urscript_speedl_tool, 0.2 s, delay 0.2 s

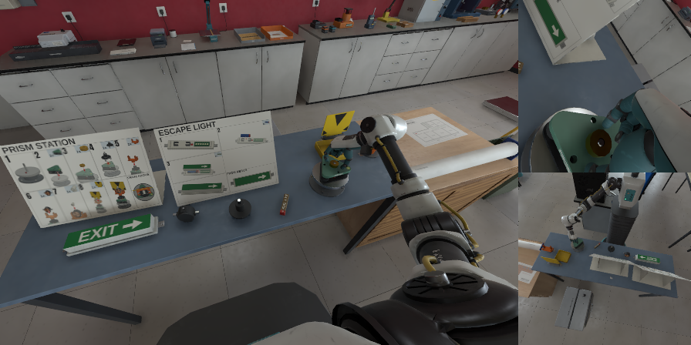R 290 548 537, 1 100 -1, -77 1 63, 31, tips 15 15 125, 15 79 126, 7 43 74, -10 40 66, -21 40 60. Base. Camera 674, 0 75 66, 100 0 0

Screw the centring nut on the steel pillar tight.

speedl(in_tool([-0.004, -0.001, -0.003, -0.02, -0.01, -1.40]), a=5)
rq_move(172)
set_thumb([0.000, 0.000, 0.000])
set_index([0.000, 0.000, 0.000])
set_middle([0.000, 0.000, 0.000])
set_ring([0.000, 0.000, 0.000])
set_little([0.000, 0.000, 0.000])
set_base([0.000, 0.000, 0.00])
